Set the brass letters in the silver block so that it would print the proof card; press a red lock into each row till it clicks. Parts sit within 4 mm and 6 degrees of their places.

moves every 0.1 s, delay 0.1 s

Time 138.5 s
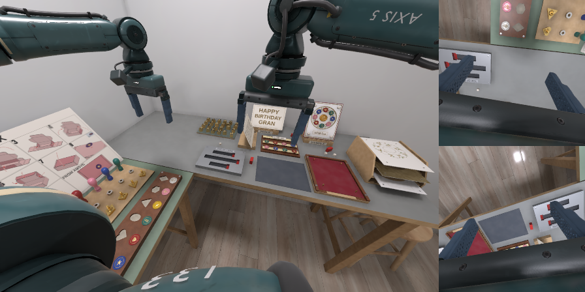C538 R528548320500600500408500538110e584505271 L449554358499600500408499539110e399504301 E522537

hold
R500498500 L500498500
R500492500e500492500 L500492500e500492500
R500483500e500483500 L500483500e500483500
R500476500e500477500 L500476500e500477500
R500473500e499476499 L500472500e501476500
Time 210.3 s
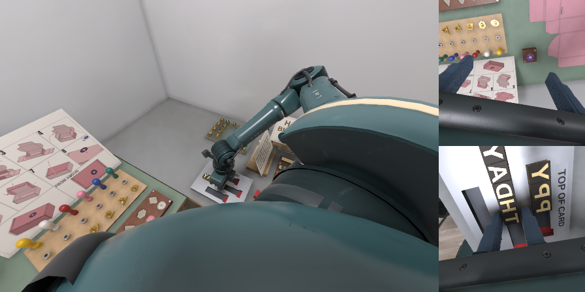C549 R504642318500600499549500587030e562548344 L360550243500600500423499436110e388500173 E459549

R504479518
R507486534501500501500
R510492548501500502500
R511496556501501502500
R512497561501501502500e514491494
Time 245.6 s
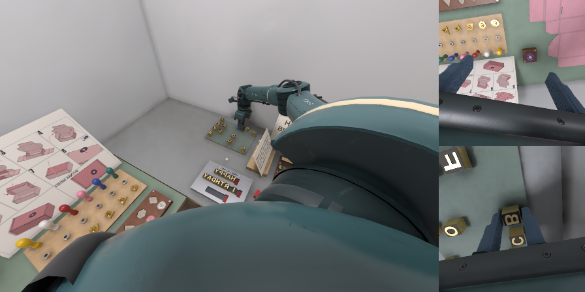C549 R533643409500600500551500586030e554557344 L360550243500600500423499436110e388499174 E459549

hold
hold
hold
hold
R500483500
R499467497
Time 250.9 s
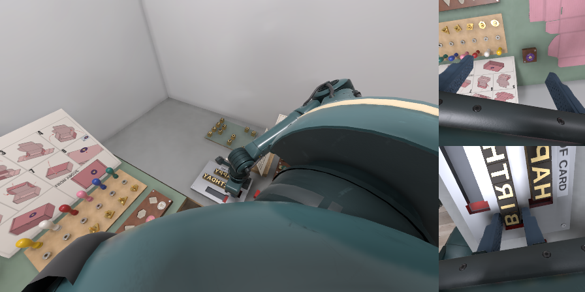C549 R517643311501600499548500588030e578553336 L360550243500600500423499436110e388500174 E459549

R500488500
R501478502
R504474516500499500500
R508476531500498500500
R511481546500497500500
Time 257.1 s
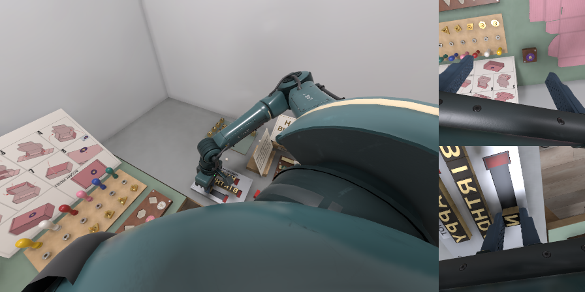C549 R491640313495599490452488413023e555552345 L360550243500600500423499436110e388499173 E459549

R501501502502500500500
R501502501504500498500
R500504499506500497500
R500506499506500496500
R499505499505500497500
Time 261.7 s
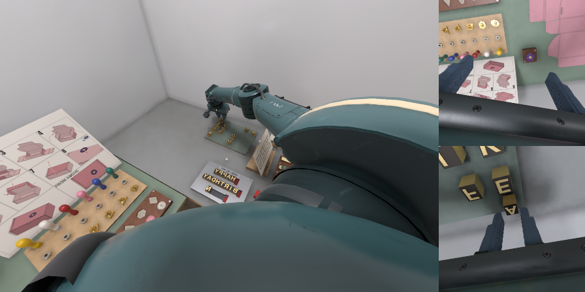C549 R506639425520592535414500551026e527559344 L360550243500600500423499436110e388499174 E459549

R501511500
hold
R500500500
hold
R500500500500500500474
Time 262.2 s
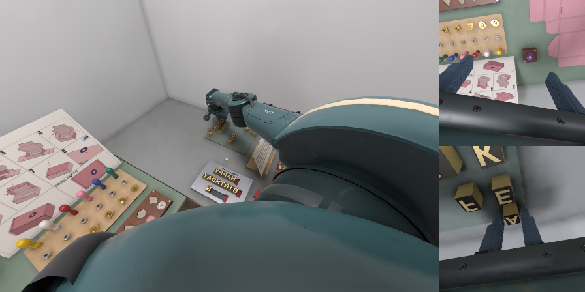C549 R506642425520591535414500551026e519564340 L360550243500600500423499436110e388499174 E459549

hold
hold
hold
hold
hold
R500487501
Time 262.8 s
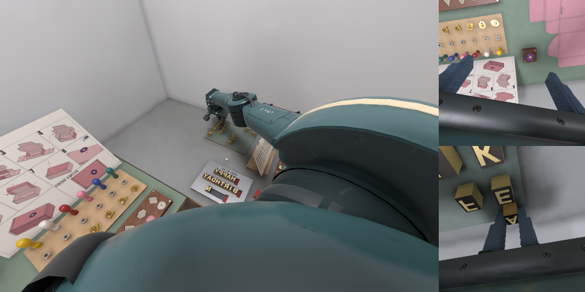C549 R506642425520591535414500550019e519564340 L360550243500600500423499436110e388499174 E459549

R500475501
R500470497
R498480484
R498488473
R499494462
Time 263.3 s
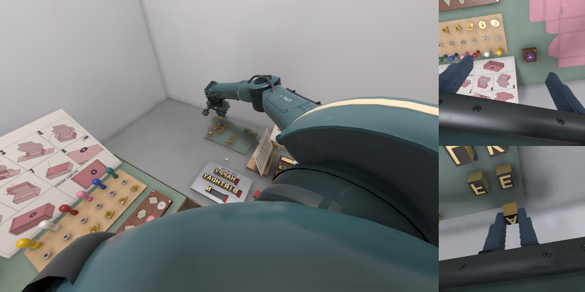C549 R506632421521591535414500551019e534555346 L360550243500600500423499436110e388499174 E459549

R497497452500499500500
R496499444
R495500438e527490498
R495500434e520492498
R495501433
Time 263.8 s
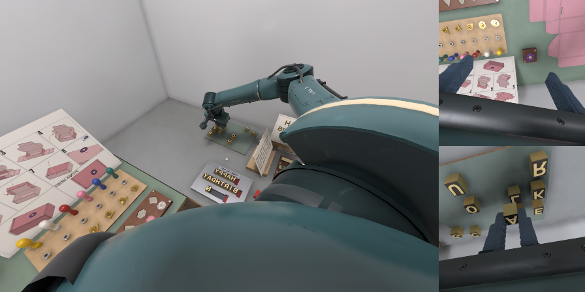C549 R504631393520591536413500550019e553548346 L360550243500600500423499436110e388500174 E459549

R495501434
R495501433
R495501433499499500500
R496501433
R495501434
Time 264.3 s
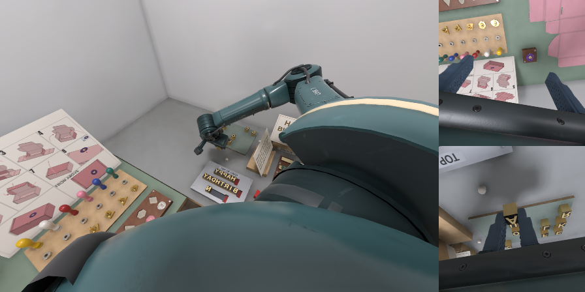C549 R502631358520591536413500549019e558548345 L360550243500600500423499436110e388500174 E459549

R495501434e479510502
R495501434
R496501435
R497503439
R497506447
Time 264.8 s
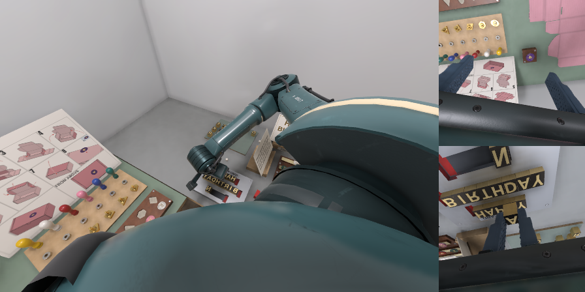C549 R499631324520591535413500549019e547554346 L360550243500600500423499436110e388500174 E459549

R497508459500499500500
R498509475
R500508488
R500505496
hold
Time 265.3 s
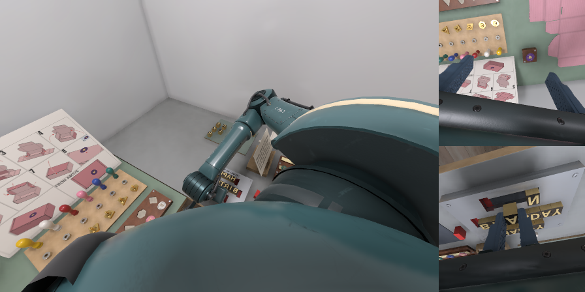C549 R498635309519591536412500548019e535564343 L360550243500600500423499436110e388500174 E459549

hold
R498506501494500502500
R497512502490500504500
R499511503492500504500
R500506502
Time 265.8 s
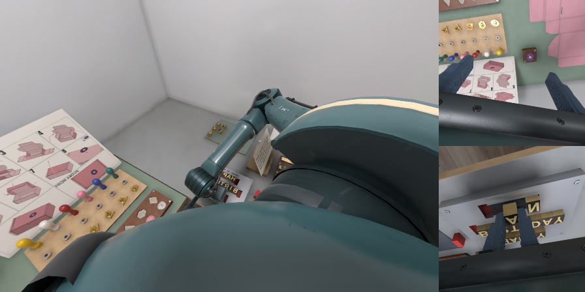C549 R497639309516595527412501548019e539563343 L360550243500600500423499436110e388500173 E459549

R500503502
R501502502501500499500
R501503501504500498500
R500504499506500497500
R499505499507500496500
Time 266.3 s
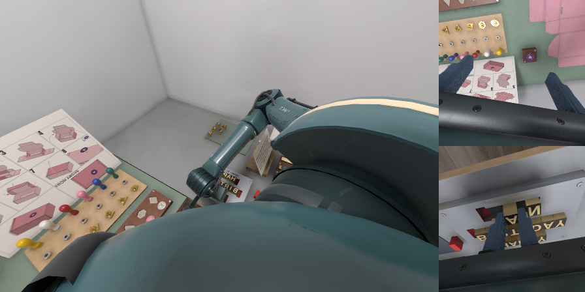C549 R497641310517594531412501548019e538565343 L360550243500600500423499436110e388500174 E459549

R499505499505500497500
hold
R500501500
hold
hold
R500500500500500500510
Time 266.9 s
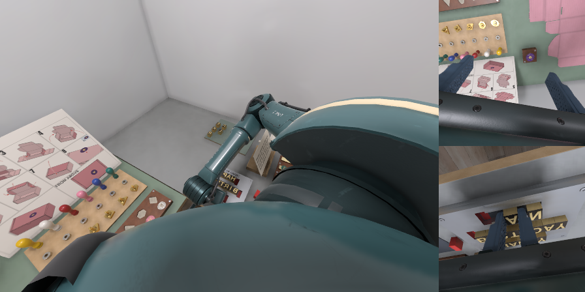C549 R497642309520592535412501548019e535567342 L360550243500600500423499436110e388500174 E459549

R500500500500500500504
hold
hold
R500494500
R500483500
R500478509499505501500
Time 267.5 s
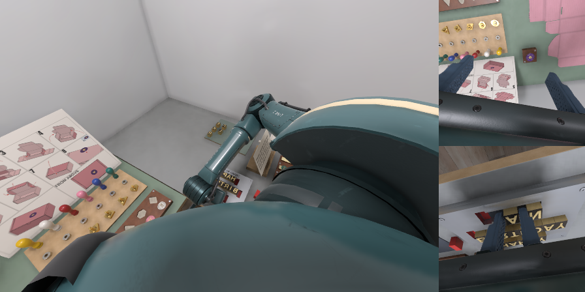C549 R497641309520592535412501548023e535566342 L360550243500600500423499436110e388500173 E459549

R498482525497514502500
R497490541496522503507
R496495552495528505500
R495497559494532506500
R494497561495533507500
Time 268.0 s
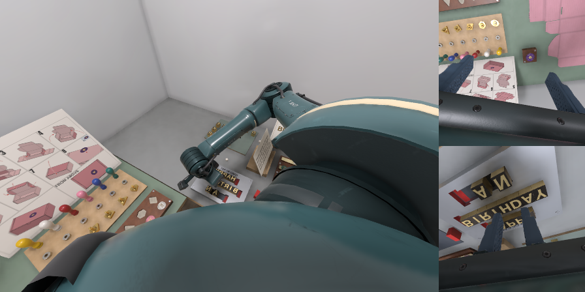C549 R496634325524594523430500571030e546558345 L360550243500600500423499436110e388500173 E459549

R494497562496533508500
R493497562497533509500e508491501
R493498563498533509500
R492498564499533509500
R493498564500533509500
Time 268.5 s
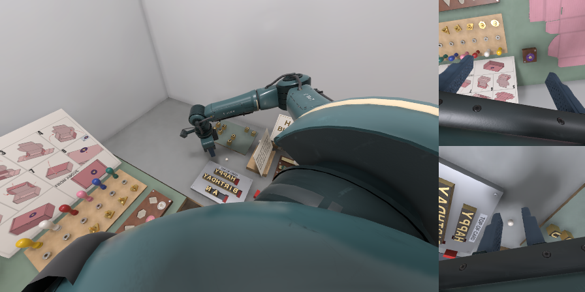C549 R493632357518598502483501599030e553553345 L360550243500600500423499436110e388500173 E459549

R492498562502532509500
R493500557502530508500
R494504550503526506500
R495508537503519504500
R497510522502511502500
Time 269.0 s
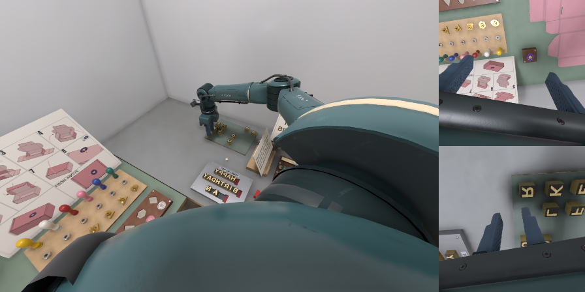C549 R490632389503600498539501592030e545555346 L360550243500600500423499436110e388500173 E459549

R499508509501505501500
R500504503
hold
hold
hold
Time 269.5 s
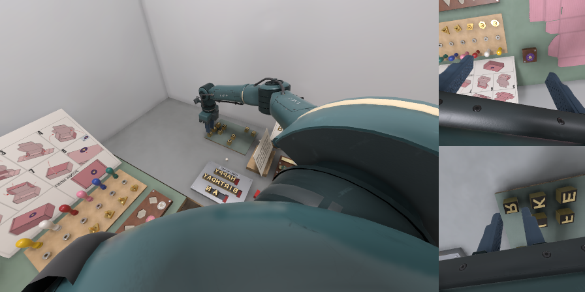C549 R489635395500600500549500587030e540557345 L360550243500600500423499436110e388499174 E459549

R499509500500501500500
R498518500500502500500
R498521500
R500517500
R500510500
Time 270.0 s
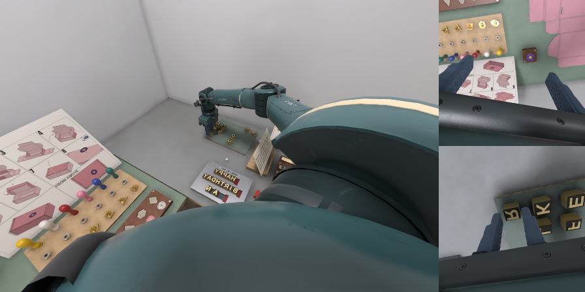C549 R489641395500600500550500587030e538560344 L360550243500600500423499436110e388499173 E459549

hold
hold
R500500500500500500470
hold
hold
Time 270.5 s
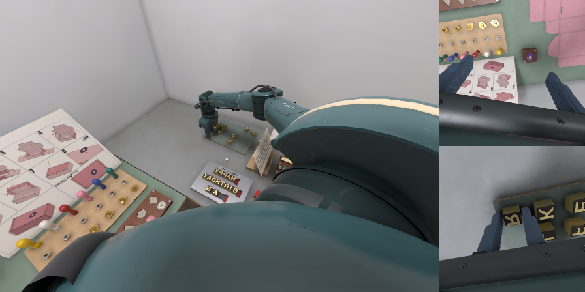C549 R488643395500600500550500587027e536562344 L360550243500600500423499436110e388499174 E459549

hold
hold
hold
R500483500
R501467497
R504468483
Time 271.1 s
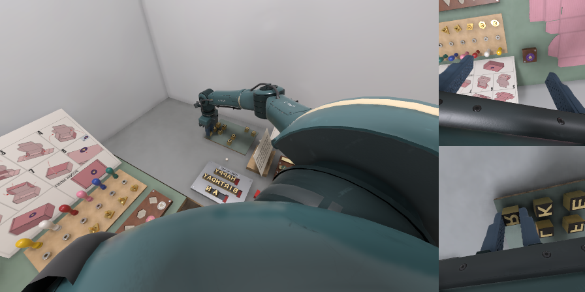C549 R489639395500600500550500587023e538560344 L360550243500600500423499436110e388499173 E459549

R507483464
R509493450
R511498441
R512500436
R512500434500499500500
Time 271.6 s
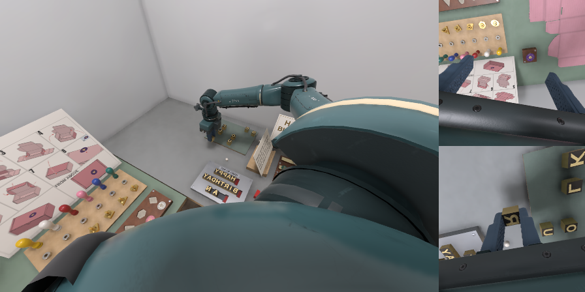C549 R492632372500600500550500587023e556554344 L360550243500600500423499436110e388499173 E459549

R511501433
R511501433e519497494
R512501433e514498495
R512501433
R512501434499499500500
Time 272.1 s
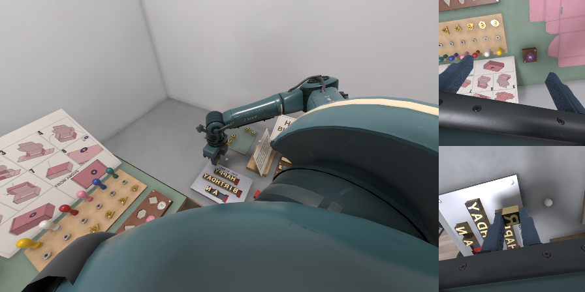C549 R498632337500600501549499587023e569553341 L360550243500600500423499436110e388499174 E459549

R511502436
R510504445
R508507454
R505509470
R503509484
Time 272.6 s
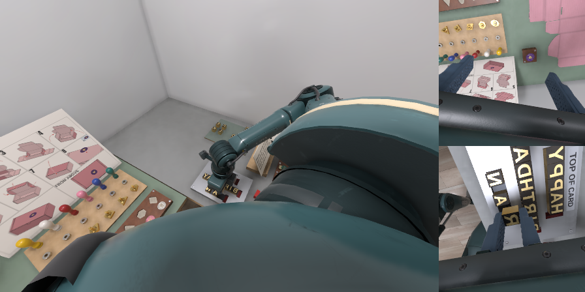C549 R503634308500600500549500587023e569558339 L360550243500600500423499436110e388500174 E459549

R501505494
hold
hold
R500500500
R499501500499500500500
R497507501494499502500
